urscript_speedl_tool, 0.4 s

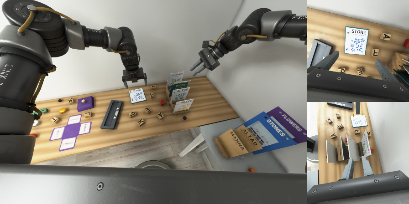R 231 363 497, -54 84 7, -24 -24 94, 25. L -110 461 483, 1 99 12, 98 -3 17, 110. Base. Camera 1402, 0 80 60, 100 0 0

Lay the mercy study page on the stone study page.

speedl(in_tool([-0.010, -0.008, 0.005, -0.03, 0.00, -0.01]), a=5) # right
rq_move(124) # right
speedl(in_tool([0.000, 0.000, 0.000, 0.00, 0.00, 0.00]), a=5) # left
rq_move(0) # left
set_base([0.000, 0.000, 0.000])
